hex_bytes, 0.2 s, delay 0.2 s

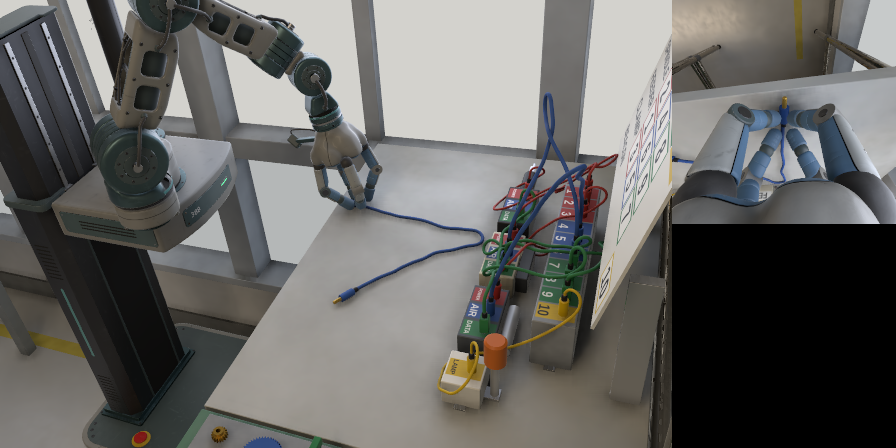R -49 752 1108, 23 96 -13, 94 -19 28, 17, tips 0 -19 157, 19 0 157, 0 18 157, -18 0 157. Base. Camera 1634, -7 59 81, 99 12 0

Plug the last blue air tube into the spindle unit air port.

7F97F8801800800800E7080080080080180080D800800800800800800800800800
